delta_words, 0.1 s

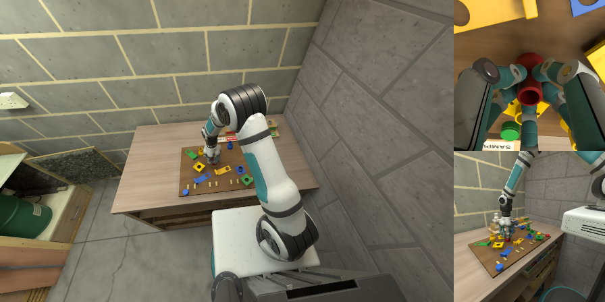R -84 817 522, 0 100 0, -75 0 66, 20, tips 0 -18 147, 18 -6 147, 11 15 147, -10 14 147, -17 -5 147. Base. Head -7 54. Camera 876, 0 81 58, 100 0 0

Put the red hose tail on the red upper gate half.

R right 0 close 17t500521487i471510479m482476479r517477479l530510478 B500500500
